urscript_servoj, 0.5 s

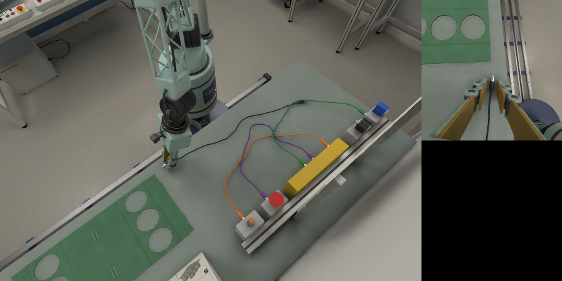R joints 53 24 136 -57 21 120, 277 -502 28, -16 -28 -94, -87 50 0, 27. Torso joints 32. Base. Camera 703 -707 953, -31 35 -88, 84 54 -8
servoj([0.9303, 0.4189, 2.3791, -0.9938, 0.3679, 2.1015])
rq_move(216)
set_torso([0.032])
set_base([0.000, 0.000, 0.0000])

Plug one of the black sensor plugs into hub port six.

servoj([0.9308, 0.4187, 2.3818, -1.0045, 0.3641, 2.1053])
rq_move(255)
set_base([0.000, 0.000, 0.0001])
